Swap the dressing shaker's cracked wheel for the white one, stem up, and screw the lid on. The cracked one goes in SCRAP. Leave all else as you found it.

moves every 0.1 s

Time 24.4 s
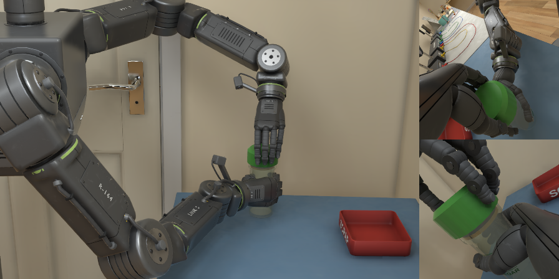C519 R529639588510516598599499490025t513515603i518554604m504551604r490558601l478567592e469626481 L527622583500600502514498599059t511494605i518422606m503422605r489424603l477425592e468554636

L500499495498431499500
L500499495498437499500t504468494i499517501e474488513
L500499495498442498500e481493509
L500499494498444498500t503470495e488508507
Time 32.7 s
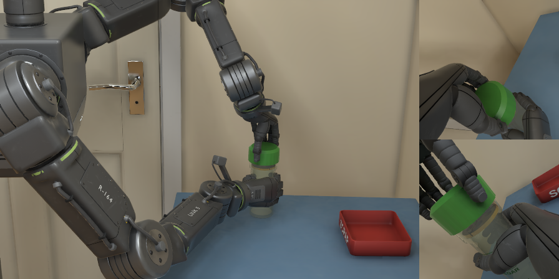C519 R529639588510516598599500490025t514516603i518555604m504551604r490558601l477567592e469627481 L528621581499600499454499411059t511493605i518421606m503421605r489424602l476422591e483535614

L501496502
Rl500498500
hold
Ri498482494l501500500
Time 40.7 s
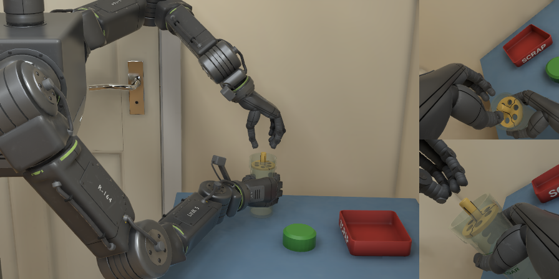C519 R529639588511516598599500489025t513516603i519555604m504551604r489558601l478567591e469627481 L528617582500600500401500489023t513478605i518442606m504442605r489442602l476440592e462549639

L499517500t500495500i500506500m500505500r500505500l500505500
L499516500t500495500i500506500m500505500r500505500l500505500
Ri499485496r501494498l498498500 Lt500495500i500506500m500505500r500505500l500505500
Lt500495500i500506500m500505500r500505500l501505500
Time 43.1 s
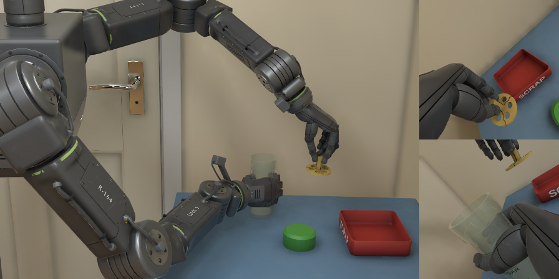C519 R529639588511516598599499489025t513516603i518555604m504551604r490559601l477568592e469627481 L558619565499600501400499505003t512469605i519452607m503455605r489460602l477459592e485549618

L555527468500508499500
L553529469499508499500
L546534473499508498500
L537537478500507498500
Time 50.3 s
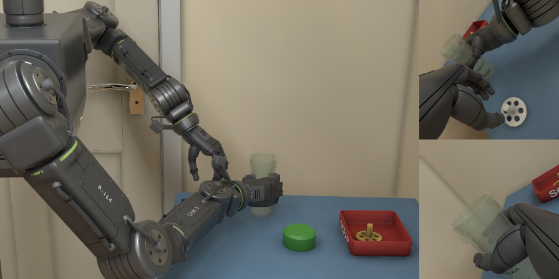C519 R529639588511516598599499489025t513516603i518556604m503552604r490559601l477567592e469627481 L496643593500600500407500538030t513482605i517439606m504440605r489439602l476437592e427565650

L499514499500501500500
hold
Rl497499500
hold
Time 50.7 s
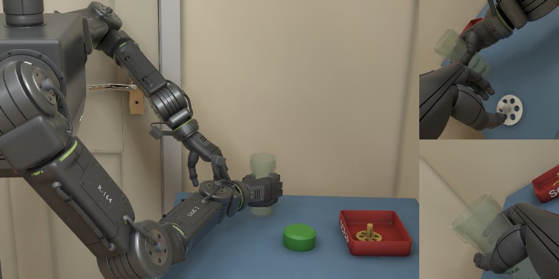C519 R529639588511516598599499489025t513516603i518556604m503552604r490559601l478567592e469627481 L496645593500600500408500538030t513482605i517439606m504440605r489439602l476437592e429565650

hold
Rt498524494l504500500
hold
L500499499e498502499
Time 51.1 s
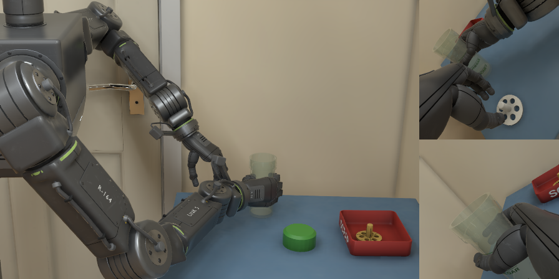C519 R529639588511516598599499489025t513517603i518556604m503552604r490559601l480568592e469627481 L496645593500600500408500538030t513482605i517439606m504440605r489439602l476437592e429565650

Rt499524494l497499500 Le498502499
hold
hold
Rt498524495l504500500
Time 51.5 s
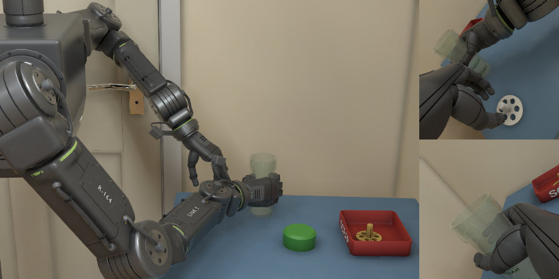C519 R529639588511516598599499489024t513517603i518556604m503552604r490559601l477567592e469627481 L496645593500600500408500538030t513482605i517439606m504440605r489439602l476437592e429566650

hold
Rt499524494l499498500
Rt499525494l497500500 Lt500497500i500501500r500501500
L500504499t500493500i500506500m500505500r500505500l500505500
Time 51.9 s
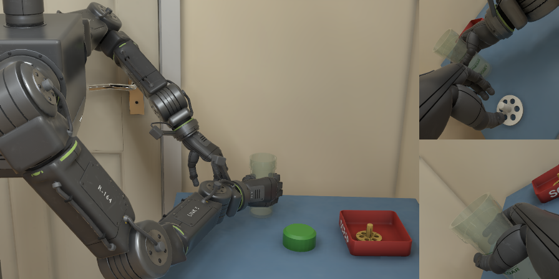C519 R529639588511516598599499489025t513517603i518556604m503552604r490559601l477567592e469627481 L496645593500600500408500538028t513481605i517439606m504440605r489440602l476437592e429566650

Rt498524495l504500500 L501512498
Rt499524494l500498500 L501516497t500494500i500506500m500505500r500505500l500505500
L500517498t500494500i500506500m500505500r500505500l501505500
L500512499t500495500i500506500m500505500r500505500l500505500
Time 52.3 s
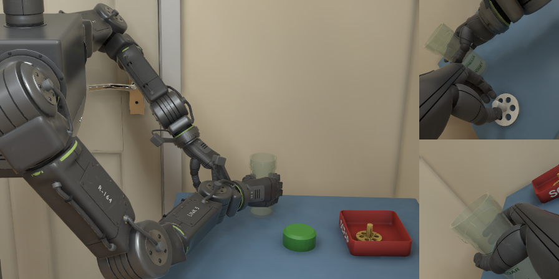C519 R529639588511516598599499489024t513517603i518556604m503551604r490559601l478567592e469627481 L496650592500600500408500538013t513473605i517447606m504447605r489446602l477444592e432567650

Rt498524495l503500500 Lt500494500i500506500m500505500r500505500l500506500
Lt500494500i500506500m500505500r500505500l500505500
L500501499501500500500t500499499i500501499m500505500r500505500l500506500
Rt499525494l498499500 Lm500505500r500506500l500506500
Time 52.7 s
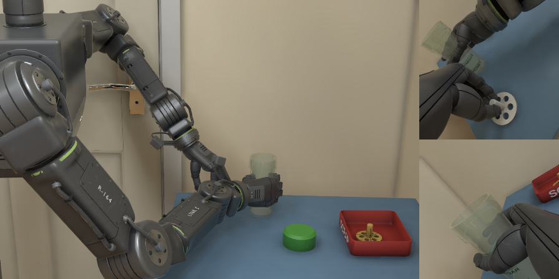C519 R529639588511516598599499489025t513516603i518556604m503552604r490559601l480567592e469627481 L496650592500600500408500538007t513471605i517450606m504453605r489453602l476451592e433567649

Li500501499m500505500r500506500l500506500
Lt500498500m500503500
Rt498524494l503500500 Lt500493498i500504499m500500499
L500496499t501489497i500505498
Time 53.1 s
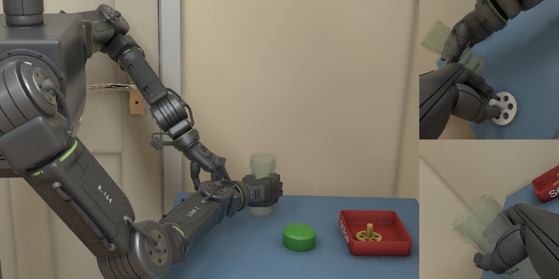C519 R529639588511516598599499489025t513517603i518556604m503552604r490559601l479568592e469627481 L496651592500600501408500538005t513470605i518450605m504455605r489458602l476456592e433567649

Rl499498500 L500491500t500492498i500504499
Rl497499500 L500478500500499500500i500505499m500502499
L500464499501498499500t501494498i500506498
Rl503500500 L500450498503496499500m500503499
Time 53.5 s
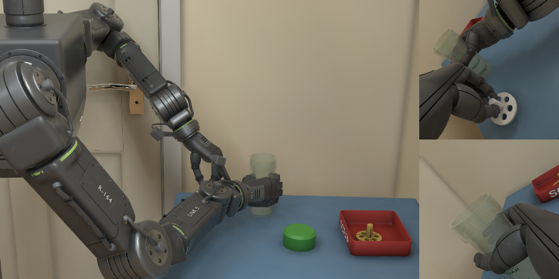C519 R529639588511516598599499489024t513517603i518556604m503552604r490559601l477567592e469627481 L496643592501600501407500537004t512469604i518450606m503454605r489458602l476456592e430566650

L502441497504494499500t502493498
L508437495505493499500t502492497i499506498
Rl498499500 L516437491506492499500t502491497i499507498
L528443487506492499500
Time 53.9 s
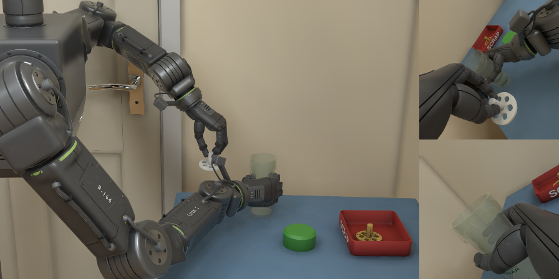C519 R529639588511516598599499489024t513517603i518556604m503552604r490559601l478567592e469627481 L500623591502600507404500529003t513469604i518450606m503455605r489458602l476456592e427564650

L539450483506491499500
Rm501495498l503500500 L548459480506491498500
L554466478506491498500
Rl499498500 L555478477506492498500
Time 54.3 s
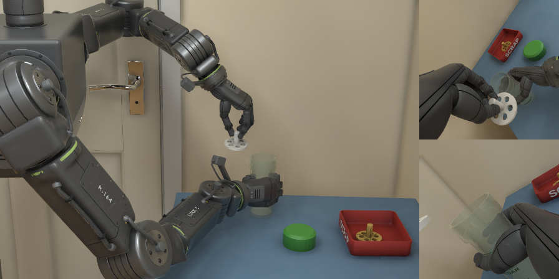C519 R529639588511516598599499489024t513517603i518556604m504552604r490559601l480568592e469627481 L515610585502599513402499520003t513469604i518450606m503455605r489458602l476456592e446558647

L552492478506492498500
L539504483505494498500
Rl503500500 L523512489503495498500
L510513495502497498500
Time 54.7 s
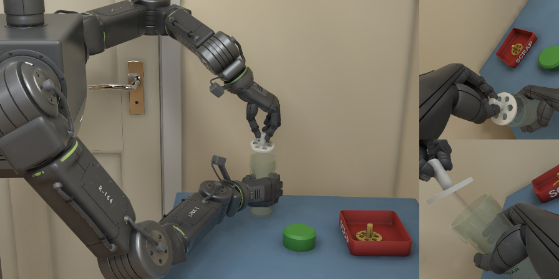C519 R529639588511516598599499489024t513517603i518556604m504551604r490559601l479567591e469627481 L527611580502598519401499513003t513469604i518450606m503455605r489458602l476456592e462555639

hold
Rl497499500
hold
hold
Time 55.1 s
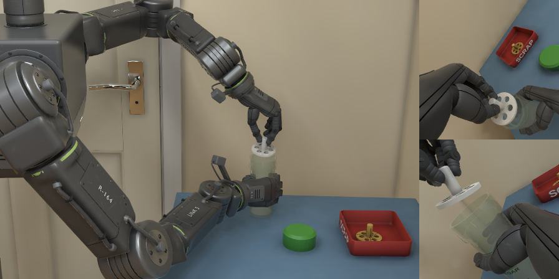C519 R529639588511516598599499489024t513517603i518556604m504551604r490559601l477567591e469627481 L527613580503598519401500512003t513469604i518450606m503455605r489458602l476456592e464556639

Rl504499500 L500501499
L500504500i499508497
L500508501
Rt499524495l497499501 L499510502
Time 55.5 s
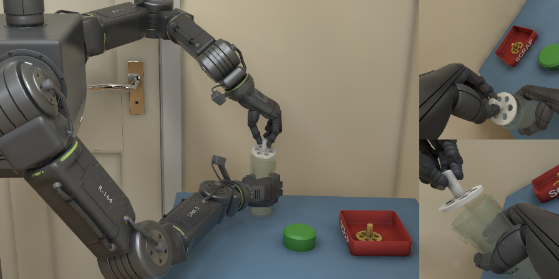C519 R529639588511516598599499489024t513517603i518556604m504551604r490559601l480567591e469627481 L527614581503598519401500512003t513469604i518450606m503455605r489458602l476456592e464557639

L499511501
L500511500499500500500
Rt498525494r499495498l504502499 L500511500497500500500
L499512501492500499500
